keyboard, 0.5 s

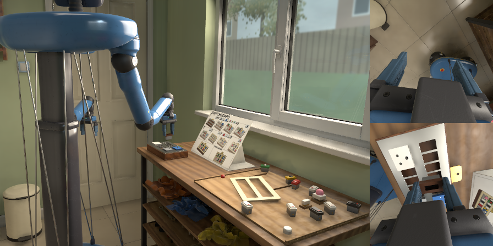R -96 424 1885, 3 100 6, 88 -5 47, 44. L -645 471 2032, 0 100 0, 94 0 -35, 94. Base. Camera 548, 0 18 98, 100 -2 0

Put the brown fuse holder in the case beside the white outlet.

R> a25 f20 w56 k4 q2 j1 x10
